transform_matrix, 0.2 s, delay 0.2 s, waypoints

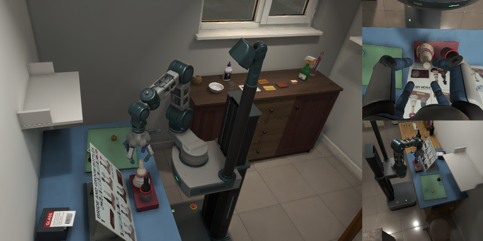R 356 5 210, 2 0 -100, 69 73 1, 70, tips 0 -45 158, 44 0 157, 0 43 157, -44 0 157. Base. Camera 543 1027 1211, -28 -75 -60, -95 29 8
matrix: -0.727 0.686 0.016 0.356 0.686 0.727 -0.003 0.005 -0.014 0.008 -1.000 0.210; gripper: 0.070; thumb: 0.000 -0.045 0.158; index: 0.044 0.000 0.157; middle: 0.000 0.043 0.157; ring: -0.044 0.000 0.157
base: 0.000 0.000 0.000

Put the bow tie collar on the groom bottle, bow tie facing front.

matrix: -0.732 0.681 0.002 0.384 0.681 0.732 0.000 -0.040 -0.002 0.002 -1.000 0.213; gripper: 0.069; thumb: 0.000 -0.044 0.158; index: 0.045 0.000 0.157; middle: 0.000 0.044 0.157
